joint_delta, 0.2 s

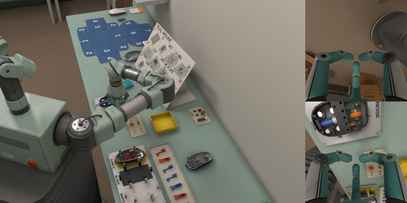R joints 92 39 -98 113 -122 100 -41, 452 -163 68, 0 0 -100, -10 -99 0, 19, tips 0 -19 132, 14 8 132, -14 8 132. L joints 113 74 -110 123 -118 107 -81, 373 374 132, 0 -1 -100, -8 -100 1, 14, tips 0 15 132, 13 -8 132, -13 -7 133. Torso joints 309. Base. Camera -549 -645 1175, 69 20 -70, 30 -95 1

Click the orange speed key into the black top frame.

R454563557568449557811502t500500501i502501501m499501501 L497500499500499497502501i500500500m500500500 T502 B500500500
